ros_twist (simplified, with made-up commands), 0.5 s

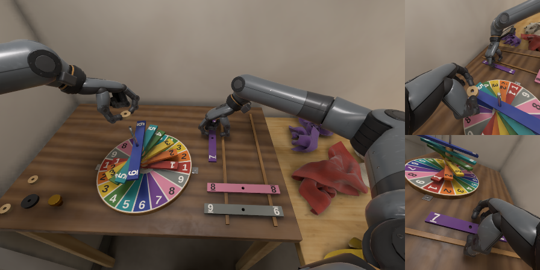R 583 -169 20, -26 9 -96, 45 89 -4, 23, tips 17 19 108, 26 74 109, 6 44 75, -13 41 67. L 558 109 190, -23 -20 -95, -74 68 3, 11, tips 17 -28 108, 26 -65 109, 6 -45 63, -14 -43 57. Base. Camera 128 -18 525, 67 -15 -72, -22 -98 0

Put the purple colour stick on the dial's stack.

right_twist: {linear: {x: 0.000, y: 0.000, z: 0.000}, angular: {x: 0.00, y: 0.00, z: 0.00}}
right_gripper: {position: 0.023}
right_thumb: {thumb_x: 0.000, thumb_y: 0.000, thumb_z: 0.000}
right_index: {index_x: 0.000, index_y: 0.000, index_z: 0.000}
right_middle: {middle_x: 0.000, middle_y: 0.000, middle_z: 0.000}
right_ring: {ring_x: 0.000, ring_y: 0.000, ring_z: 0.000}
left_twist: {linear: {x: -0.060, y: -0.006, z: 0.040}, angular: {x: 0.00, y: 0.00, z: -0.15}}
left_gripper: {position: 0.000}
left_thumb: {thumb_x: 0.000, thumb_y: 0.006, thumb_z: 0.002}
left_index: {index_x: 0.001, index_y: -0.005, index_z: 0.002}
left_middle: {middle_x: 0.000, middle_y: 0.000, middle_z: 0.000}
left_ring: {ring_x: 0.000, ring_y: 0.000, ring_z: 0.000}
cmd_vel: {linear: {x: 0.000, y: 0.000}, angular: {z: 0.000}}
